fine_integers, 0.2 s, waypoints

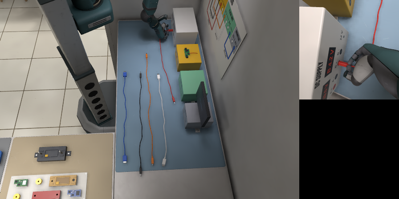R 505 -51 38, 87 26 -43, -27 -47 -84, 0, tips 17 38 104, 18 56 110, 7 45 62. Base. Camera -171 -873 1076, 26 39 -88, 85 -53 1
50547,-5093,3766,-19611,9386,-10160,0,1678,3801,10423,1819,5648,11003,669,4486,6240,0,0,0

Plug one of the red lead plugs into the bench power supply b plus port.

51534,-5157,3873,-19583,9318,-10272,0,1946,5319,9612,2241,3776,9696,668,4437,6303,10,0,-1
